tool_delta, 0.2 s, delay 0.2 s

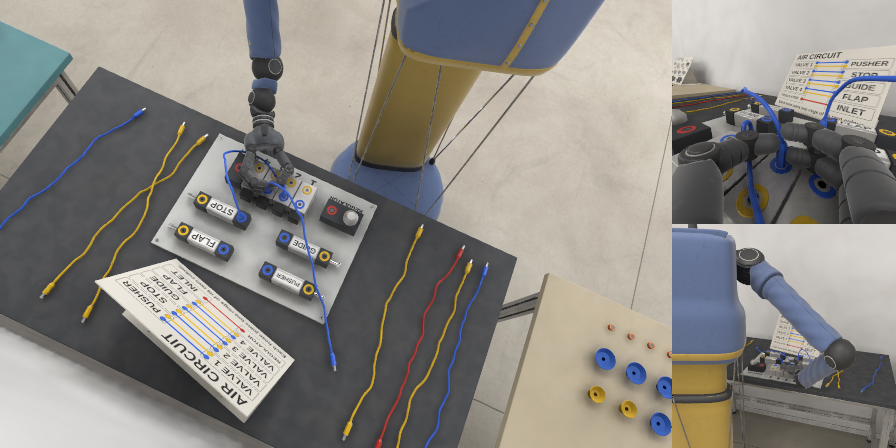R -69 1171 500, 9 9 -99, -100 0 -9, 2, tips 0 -16 158, 15 5 159, -15 13 159. Base. Camera 1251, 10 94 32, 99 -10 0

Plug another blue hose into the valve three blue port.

R497500501500500500498t500516489i500487492m500486493 B500500500
